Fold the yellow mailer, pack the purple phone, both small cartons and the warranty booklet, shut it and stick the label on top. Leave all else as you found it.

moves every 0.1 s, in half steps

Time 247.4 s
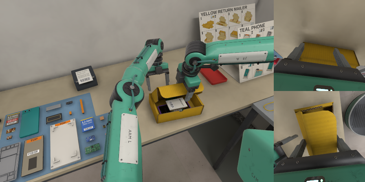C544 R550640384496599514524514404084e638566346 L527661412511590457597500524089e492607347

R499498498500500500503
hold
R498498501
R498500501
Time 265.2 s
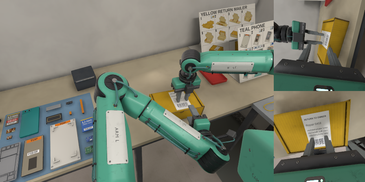C544 R551653382499600500597501523030e641586355 L554643359495522597505597478050e481596344

R507516470
R502522483
R500520493e497504502
R500512497
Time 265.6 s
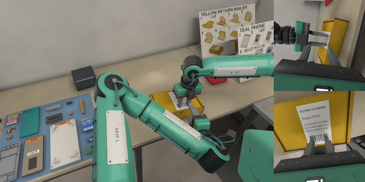C544 R552656378499600500597501523030e642587355 L554643359495522597505597478050e481596344

hold
hold
hold
hold
R500488497
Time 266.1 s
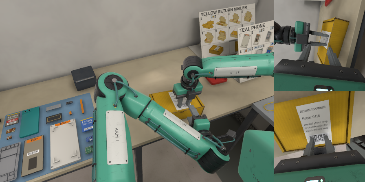C544 R552656378499600500597501523030e642587355 L554643359495522597505597478050e481596344

R500466497
R504434492
R515416484500500500513
R542422473
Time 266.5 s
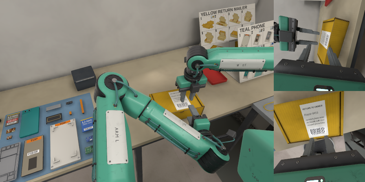C544 R555643376499600500597501523042e644582353 L554643359495522597505597478050e481596344

R572440466499500498526e566474465
R591456461e586484458
R602460459500500500515e596492451
R605462456
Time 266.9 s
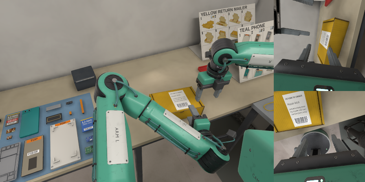C544 R574634368499600500597501523072e661578344 L554643359495522597505597478050e481596344

R605464456499500498508
R603476457
R596488458e585520441
R561496471
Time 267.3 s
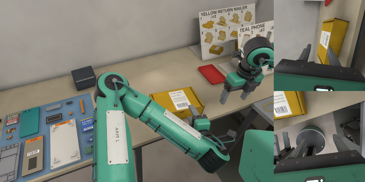C544 R595630360499600500597501523080e681581331 L554643359495522597505597478050e480596344

hold
R499500498
hold
hold
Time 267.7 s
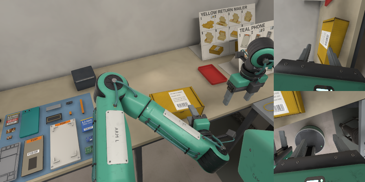C544 R595630360500600499597500523080e683582330 L554643359495522597505597478050e480596344

hold
hold
hold
hold
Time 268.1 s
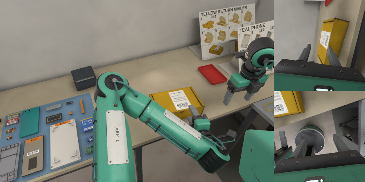C544 R596630360500600499597500523080e683582330 L554643359495522597505597478050e481596344

hold
hold
hold
hold
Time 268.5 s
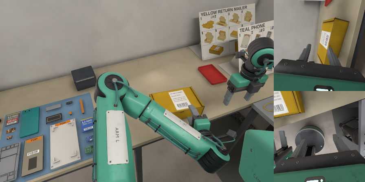C544 R596630360500600499597500523080e683582330 L554643359495522597505597478050e481596344

done
